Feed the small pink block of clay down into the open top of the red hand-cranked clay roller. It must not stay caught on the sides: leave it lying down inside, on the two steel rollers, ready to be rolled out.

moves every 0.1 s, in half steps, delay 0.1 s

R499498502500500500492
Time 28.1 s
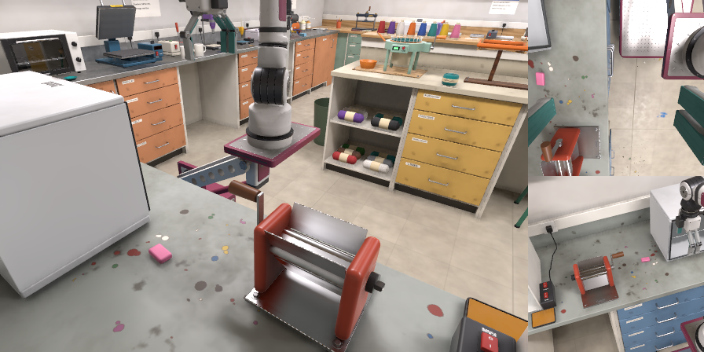C530 R475529443500600501557500582120e513464522

R493502482500508500500
R484508453500520500484
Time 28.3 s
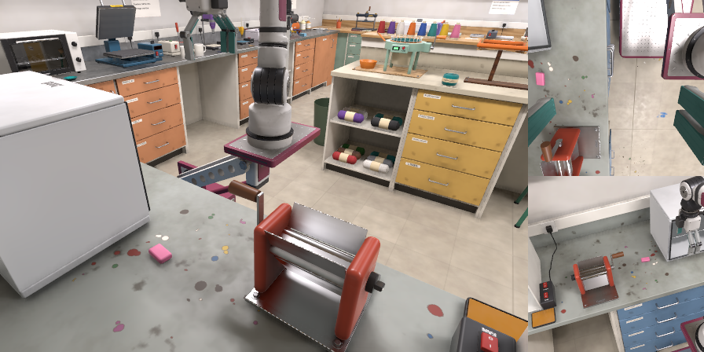C530 R475530441500600500559500581120e513463520

R478514431500530500500
R474516421500536500476
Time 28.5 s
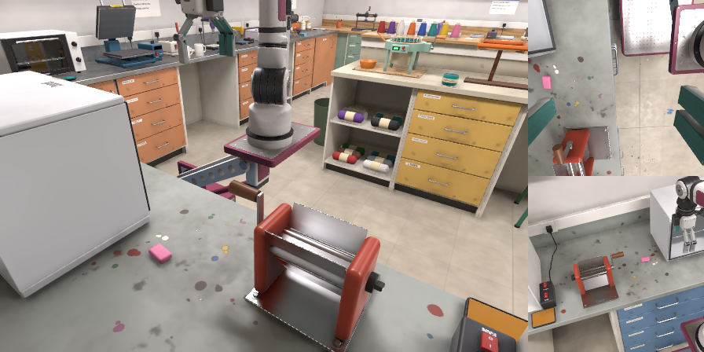C530 R473531434500600501568499574118e511463512

R475518414498538499500
R477520415498538499485
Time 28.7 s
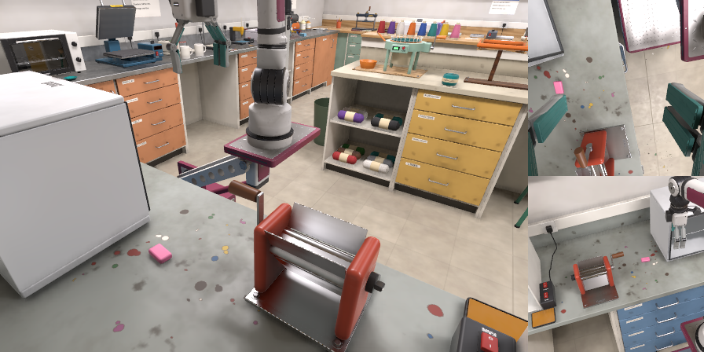C530 R470534425501600501577499563096e509463502

R477522413497540501500
R479524414499538502492
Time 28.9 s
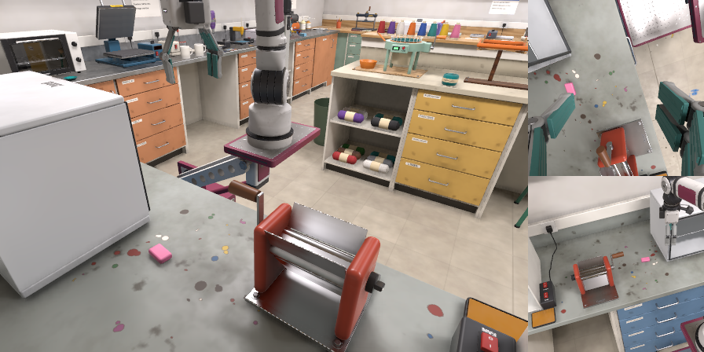C530 R468536415501600501586499551088e507464493

R479528419500538500500
R481534419498538499491
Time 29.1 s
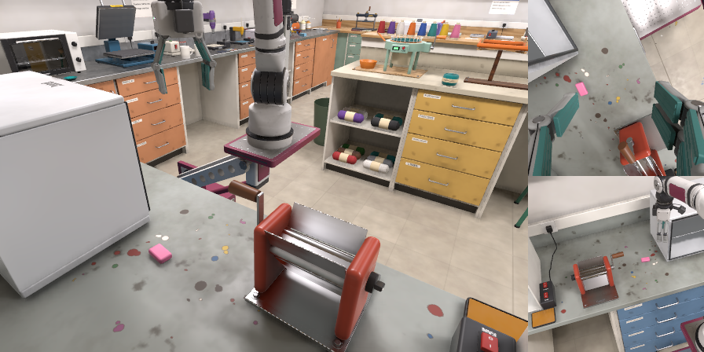C530 R465540406501600501592499538080e505466483

R482538422497538501500
R483542425497538501500
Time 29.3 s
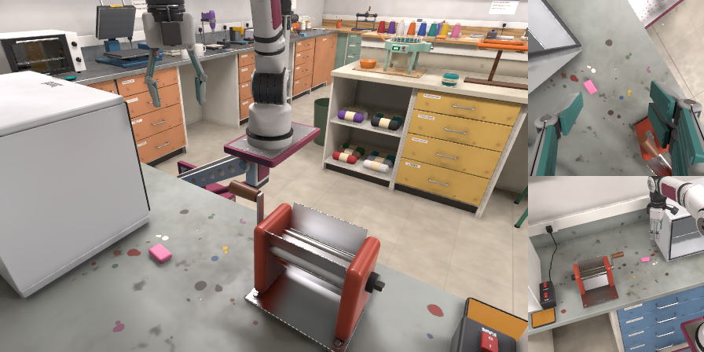C530 R463544397501600501597499525072e503469474

R482550428497538501500
R482556433497538501500
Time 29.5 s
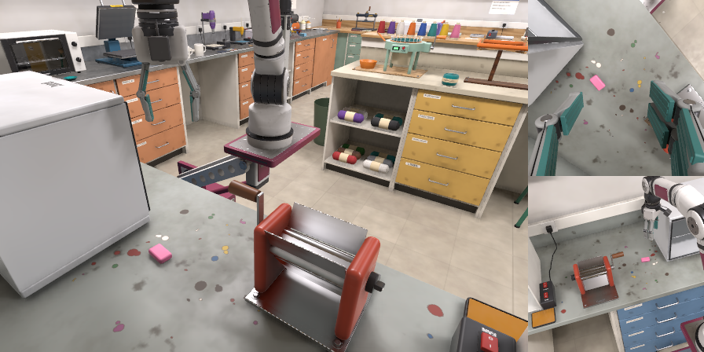C530 R462550389501600501599499510072e501473466

R483562440497538501500
R483566449498538499500
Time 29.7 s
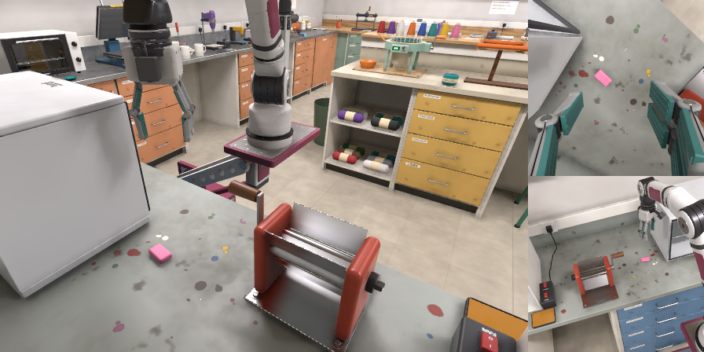C530 R460557382500600501600500496072e500477458

R483574455498538499500
R483578464497538501500
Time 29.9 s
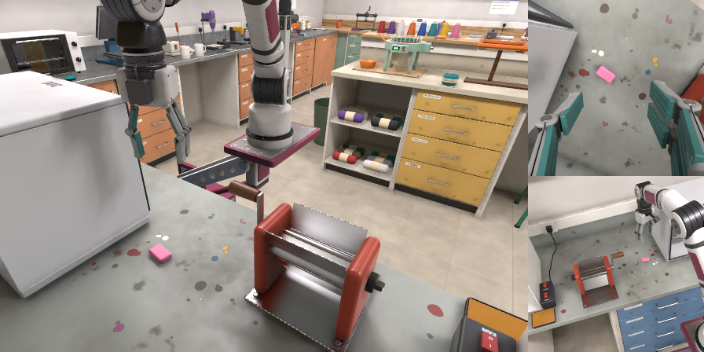C530 R458565377501600501598499482072e499481451

R484582473499538502500
R485582480500538500500
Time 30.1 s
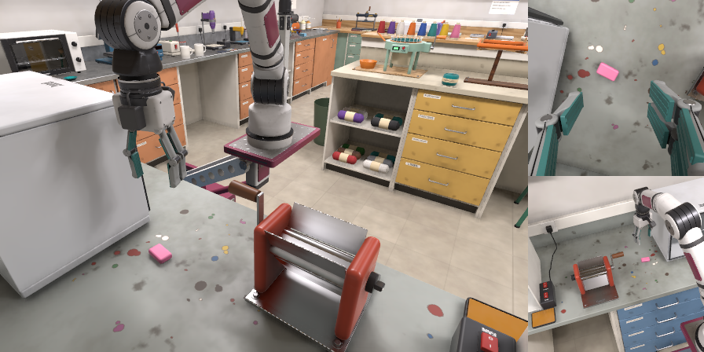C530 R456574374500600501595500468072e498485446

R484586486498538499500
R484586493497538501500
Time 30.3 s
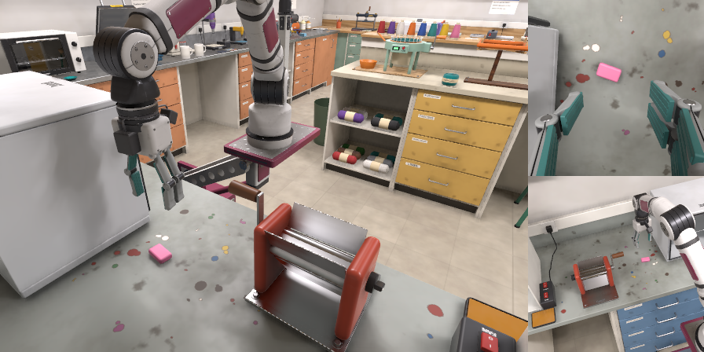C530 R454584372501600501589500454072e497490441

R486584498499538502500
R487576501499534502500
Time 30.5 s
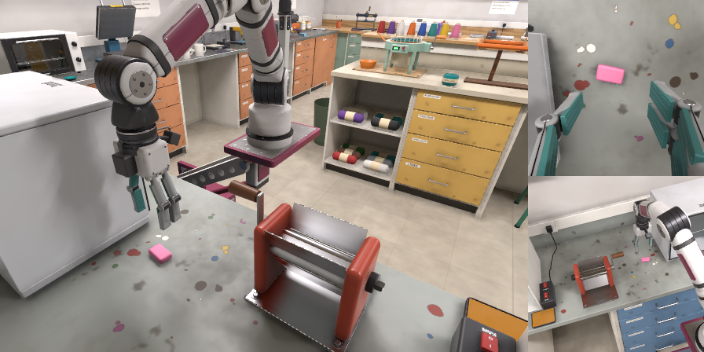C530 R453594371500600501581500442072e497494437

R489562506497524501500
R492550507498514499500
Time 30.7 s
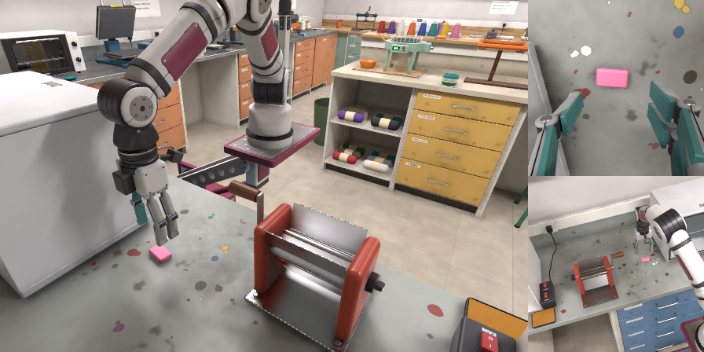C530 R452601371500600500575500434072e496497435

R495530506
R498510504
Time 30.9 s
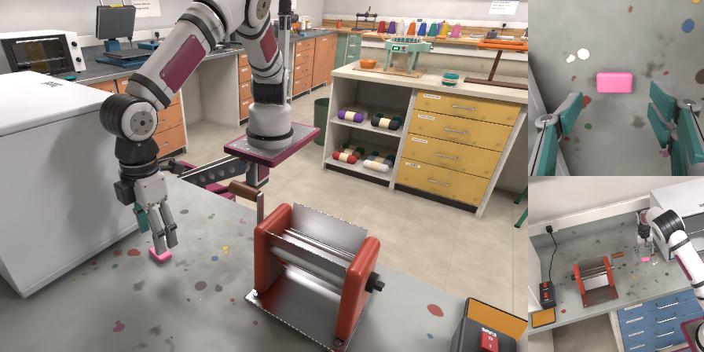C530 R451605372500600500574500432072e495499433

hold
R499496502
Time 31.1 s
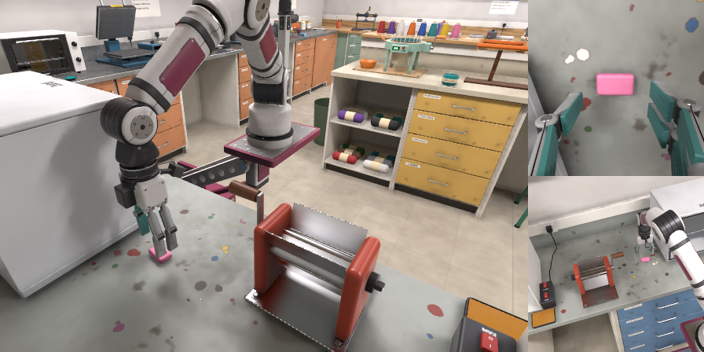C530 R451606372500600500574500432072e495499433

hold
R501506503
R502520505500502500500
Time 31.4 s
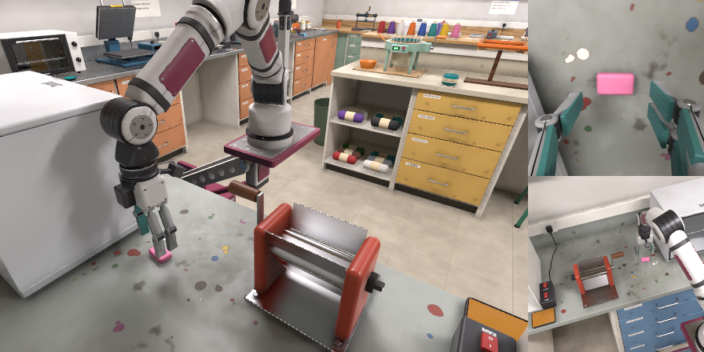C530 R451606372500600500574500433072e495499433

R503528508
R502528505
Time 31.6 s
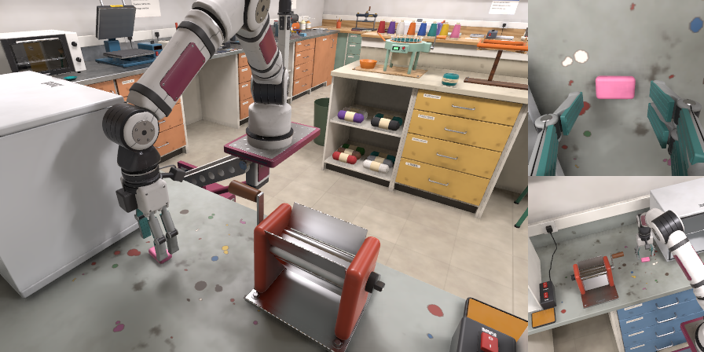C530 R451610373500600500573500432072e495500432

R499524502
R499518502
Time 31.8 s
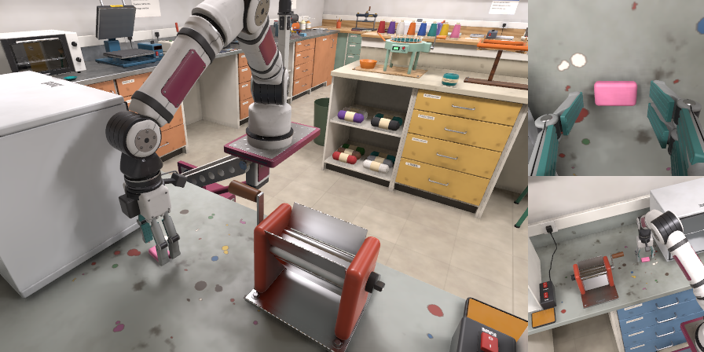C530 R451613373500600500573500432072e494502431

R499510502
hold
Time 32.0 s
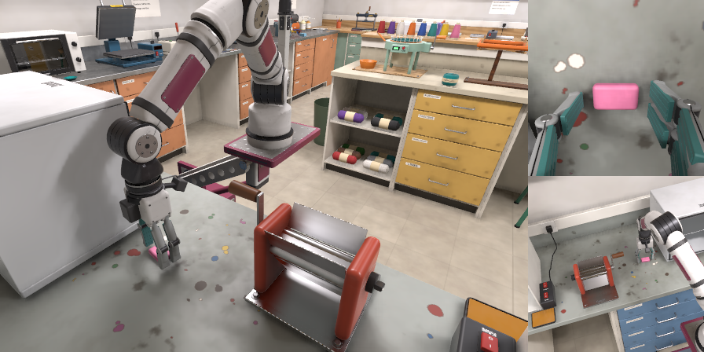C530 R451615373500600500573500432072e494502430

hold
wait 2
R500496504
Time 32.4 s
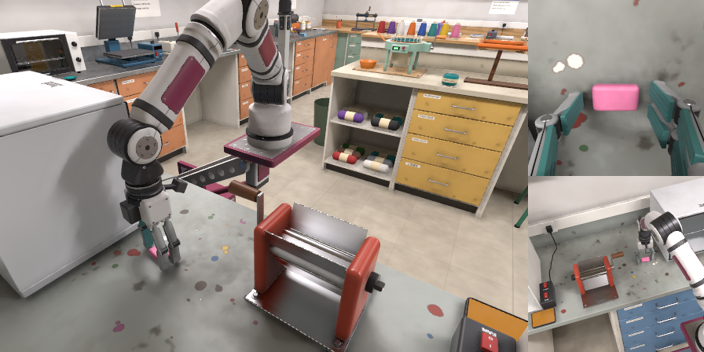C530 R451615373500600500573500432072e494502430

R500494504
R500492504
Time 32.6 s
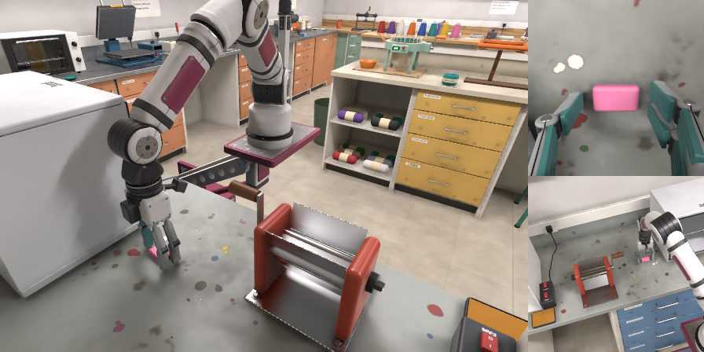C530 R451615373500600500573500432072e494502431

hold
hold
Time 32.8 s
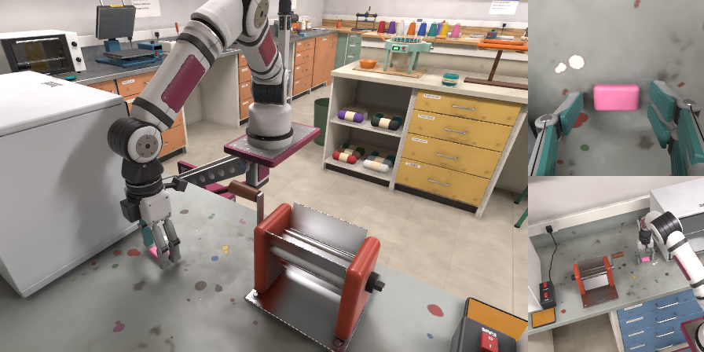C530 R451614373500600500573500432072e494502431

R499498502
R499498502499500502468
hold
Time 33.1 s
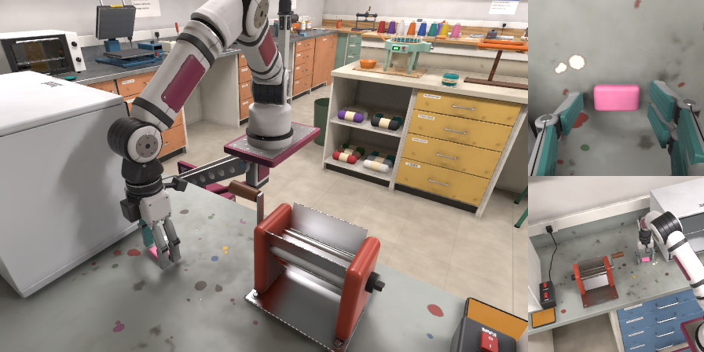C530 R451614373500600500573500432072e494502431

R501496503500500500500
hold
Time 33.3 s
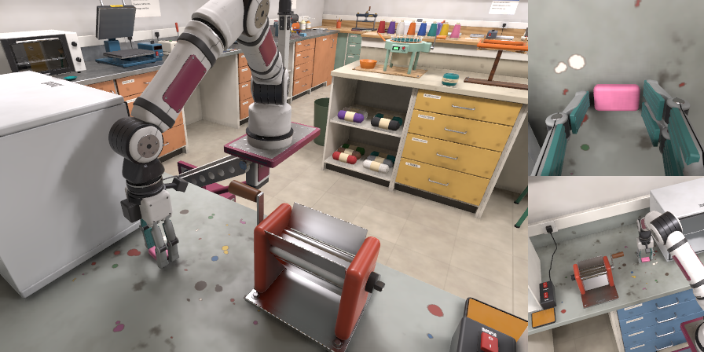C530 R451614373500600500573500432049e494502431

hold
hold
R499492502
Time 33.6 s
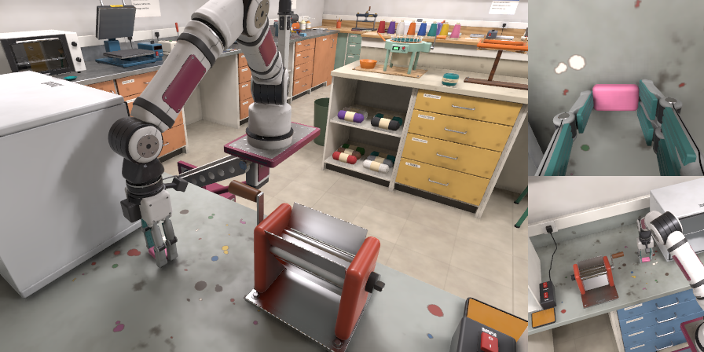C530 R451614373500600500573500432049e494502431

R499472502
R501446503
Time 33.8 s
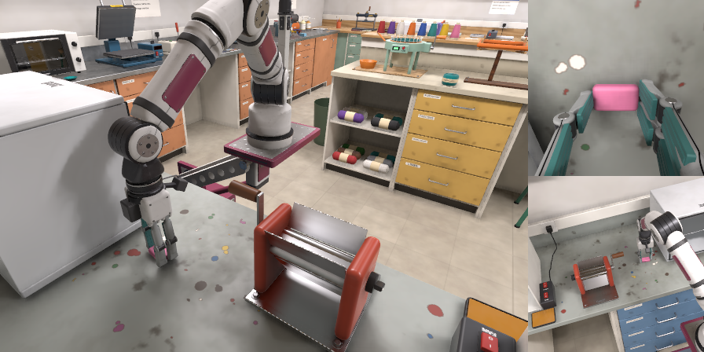C530 R451612373500600500573500432049e495501431

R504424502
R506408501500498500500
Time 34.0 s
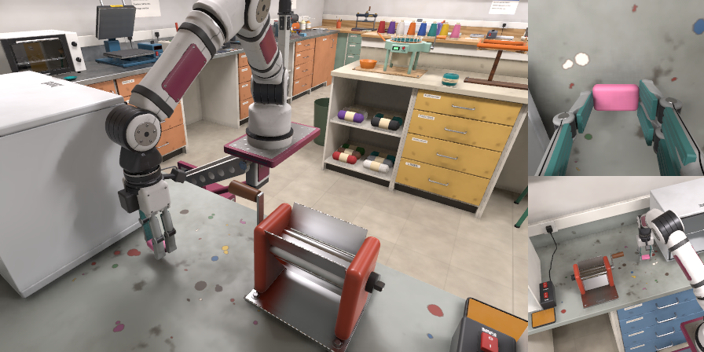C530 R451605373500600500573500432050e496497434

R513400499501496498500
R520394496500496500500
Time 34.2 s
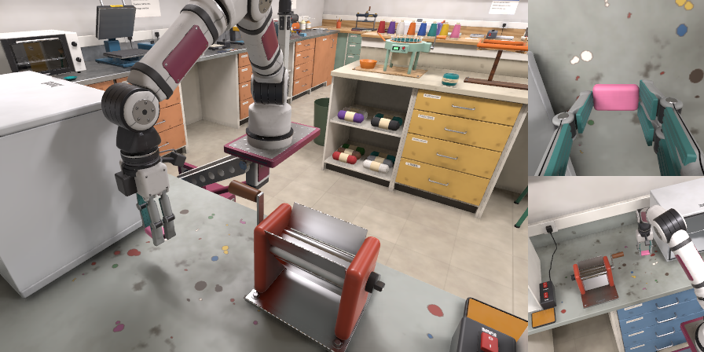C530 R453594373500600500574500433050e498493438

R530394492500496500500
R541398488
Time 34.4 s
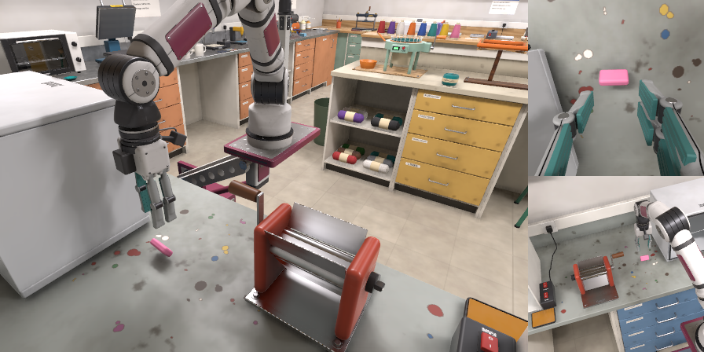C530 R456583371500600499575500434040e500489441

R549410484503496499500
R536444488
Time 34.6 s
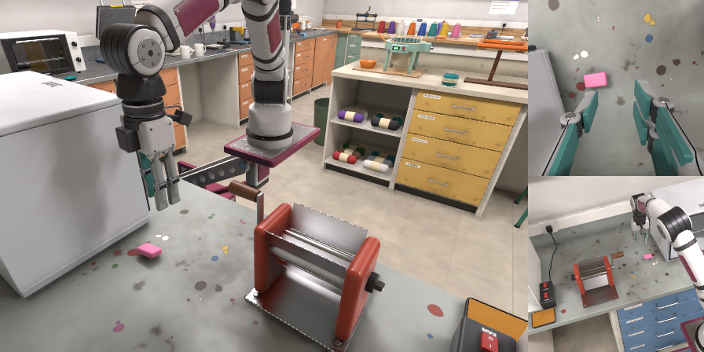C530 R461573370500600500576500435040e503487443

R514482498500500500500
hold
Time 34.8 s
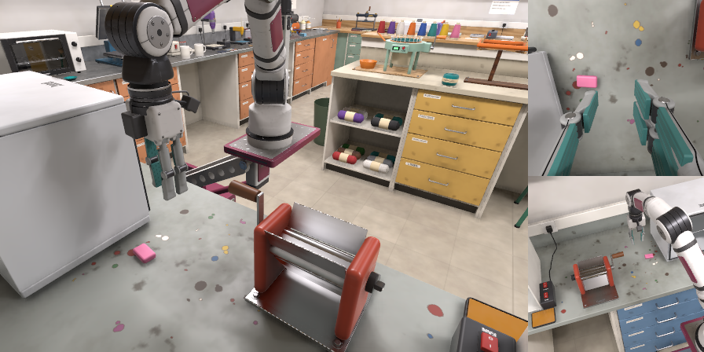C530 R463571369500600500576500435040e503487444

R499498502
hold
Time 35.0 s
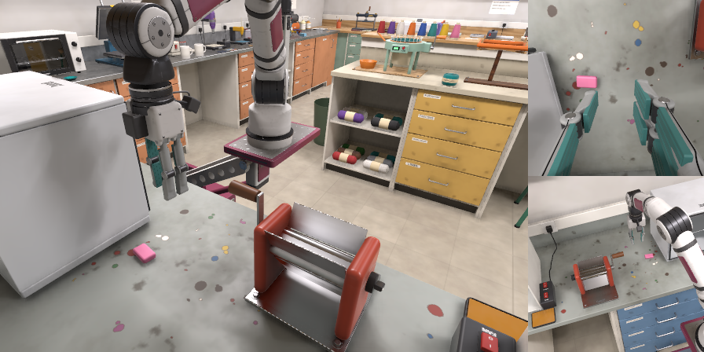C530 R463571369500600500576500435040e504487444

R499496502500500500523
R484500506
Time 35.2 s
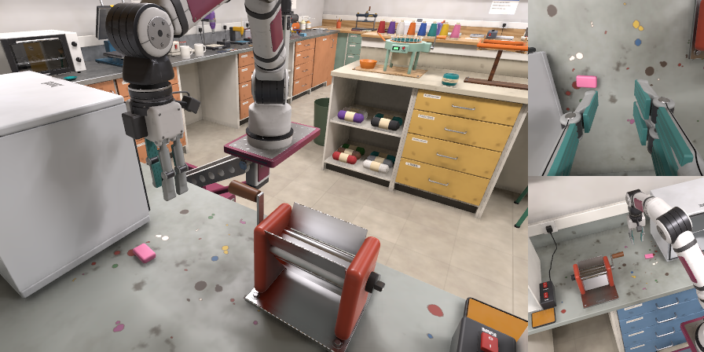C530 R463571369500600500576500435044e503487444

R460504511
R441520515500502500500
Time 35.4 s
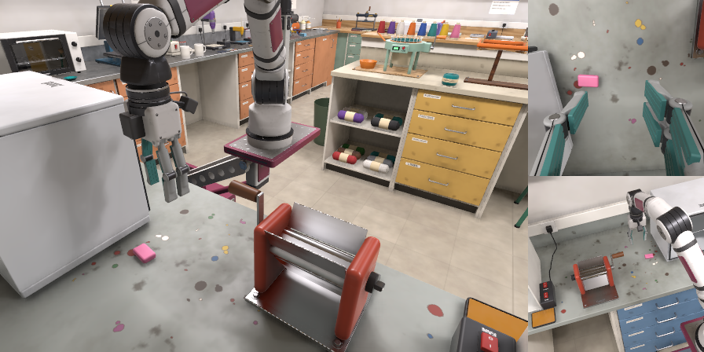C530 R459572370500600500576500435063e502487443

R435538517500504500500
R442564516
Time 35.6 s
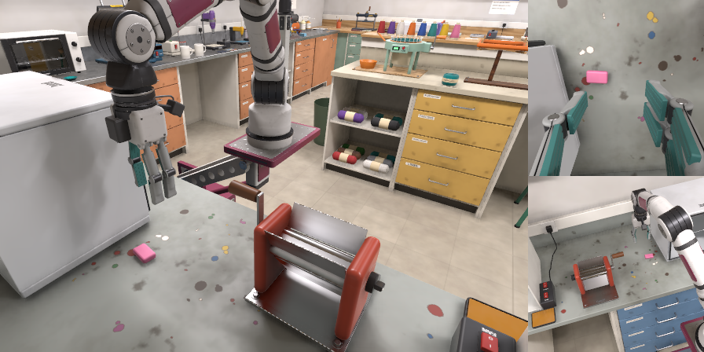C530 R452576371500600500575500434063e498489442

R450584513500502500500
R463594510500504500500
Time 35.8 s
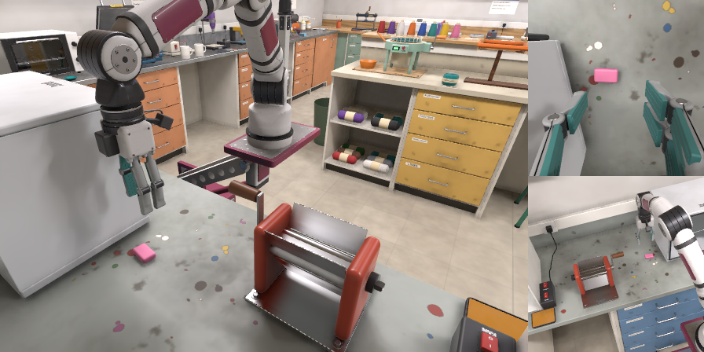C530 R446586373500600501575500433063e495493439

R478590505
R489580504497502501500
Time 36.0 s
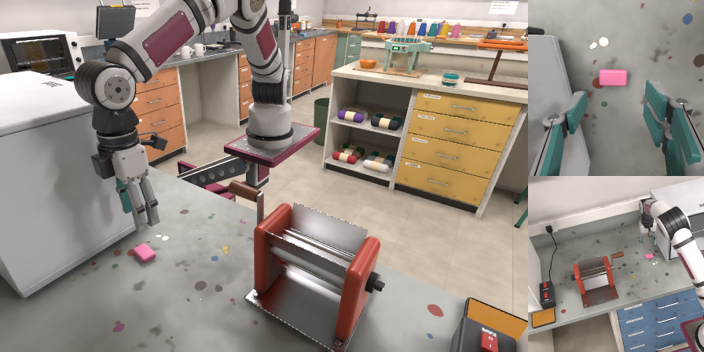C530 R444596373500600501574500432063e492497436

R494572504
R497560503500502500500
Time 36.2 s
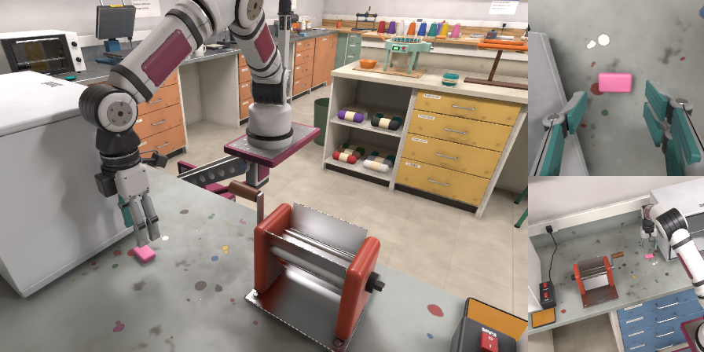C530 R443604373500600500573500432063e491500433

R499550502
R499538502
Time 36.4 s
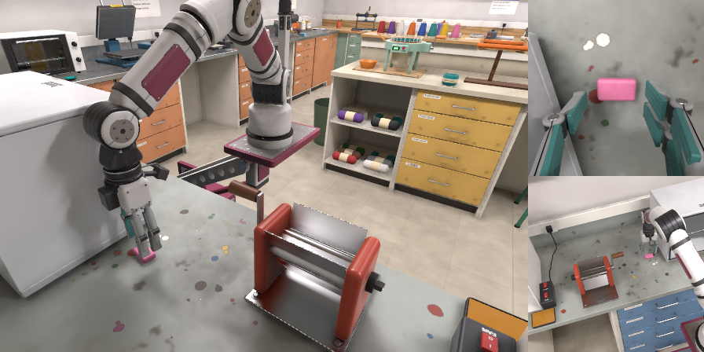C530 R443610373500600501573500432063e490503431

R501528503
R499514502
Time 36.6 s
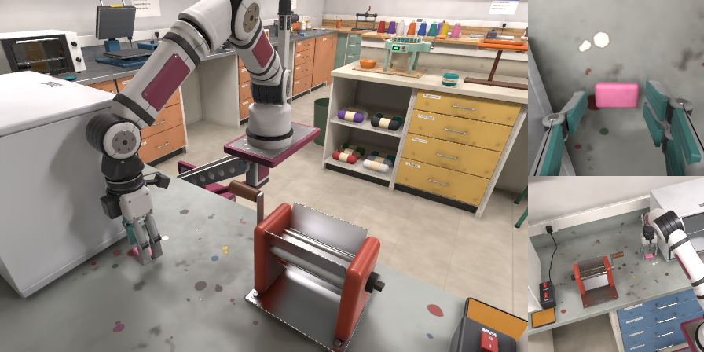C530 R443614373500600501573500432063e489504430

R501504503
hold
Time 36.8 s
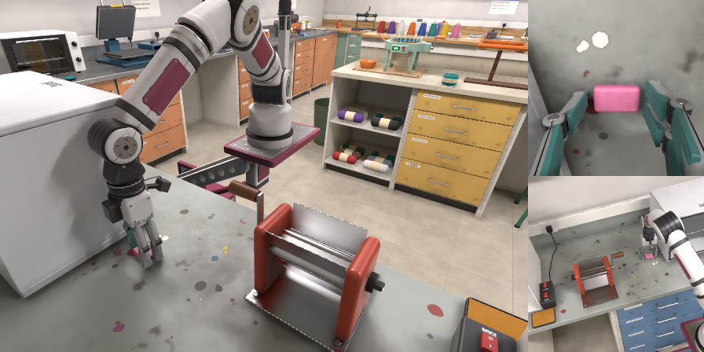C530 R443615373500600501573500432063e489505430

hold
R499494502500500500477
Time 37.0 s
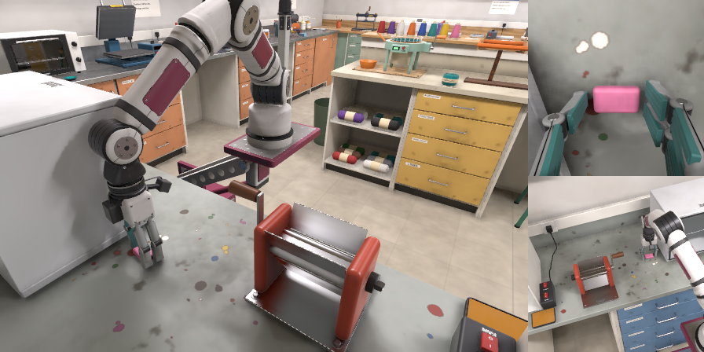C530 R443615373500600500573500432063e489505430

hold
hold
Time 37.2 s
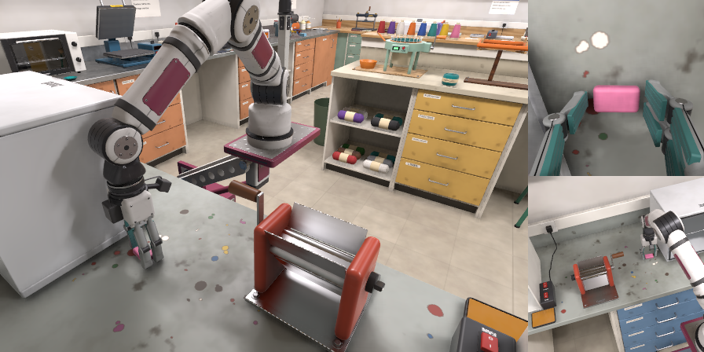C530 R443615373500600501573500432049e489505430

hold
hold
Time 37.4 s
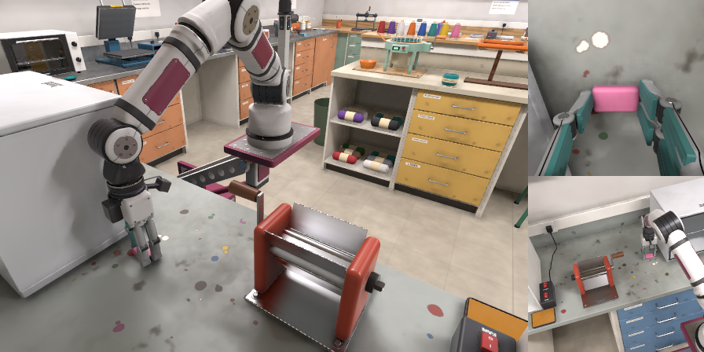C530 R443615373500600501573500432049e489505430

R502480501
R508458497
R514432493
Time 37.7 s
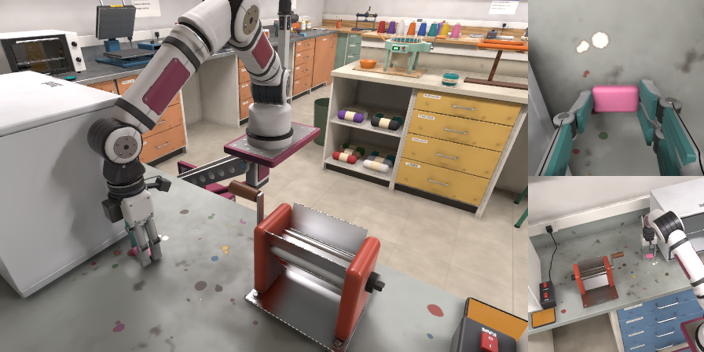C530 R443612373500600500573500432049e490503431

R519414491500498500500
R526400490500496500500
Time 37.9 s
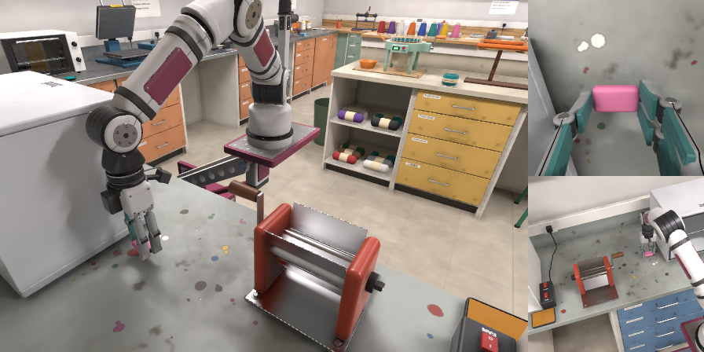C530 R445605372500600500573500432049e492499433

R534394489500496500500
R541398486500496500500
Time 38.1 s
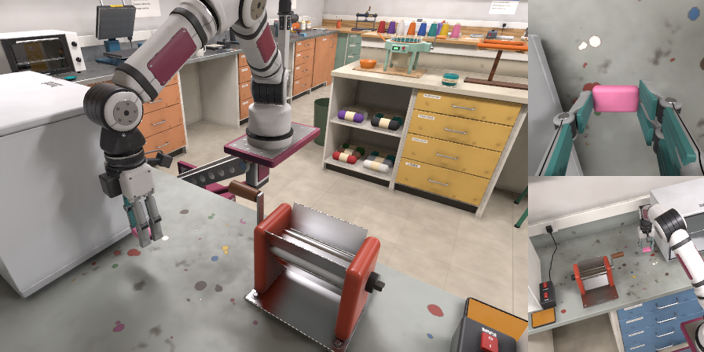C530 R448594371500600500574500433049e495495436

R549400484500496500500
R559406480500496500500
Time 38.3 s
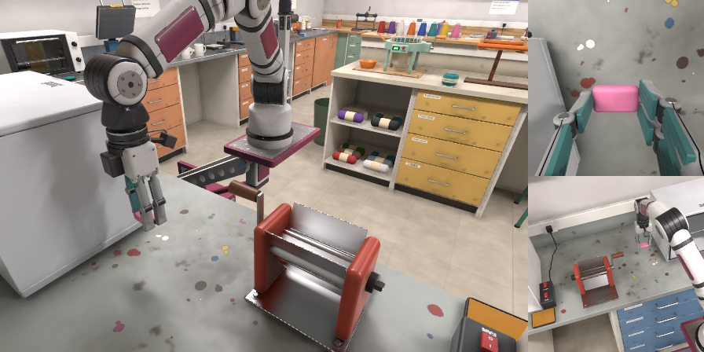C530 R453583369500600500575500434049e499491439

R566416479500496500500
R576424477500496500500
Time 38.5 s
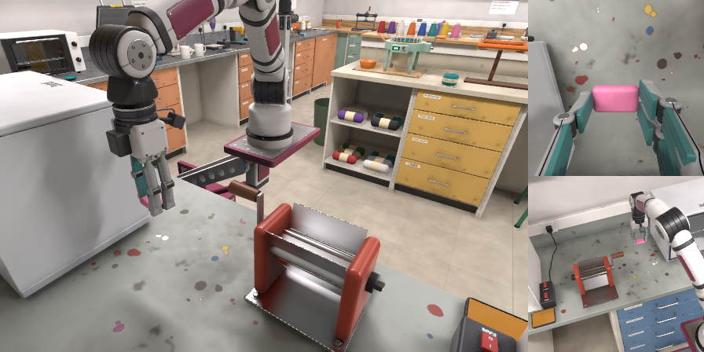C530 R459574366499600500576500435049e502489441

R583432476501496498500
R589444476501496498500
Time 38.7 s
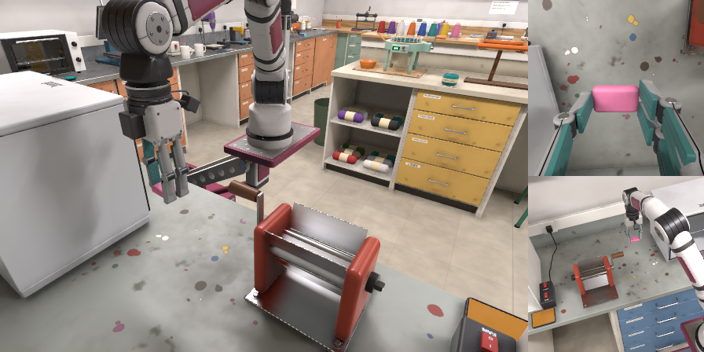C530 R468566363499600500577500436049e506488442

R596454473500496500500
R598464472500496500500
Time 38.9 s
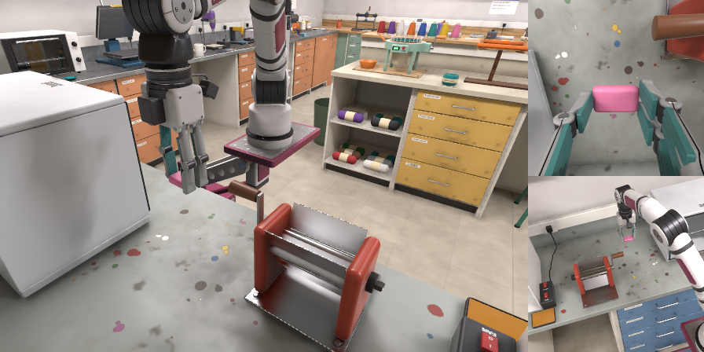C530 R478560360500600500578500437049e510488442

R600472472
R605482470498496499500
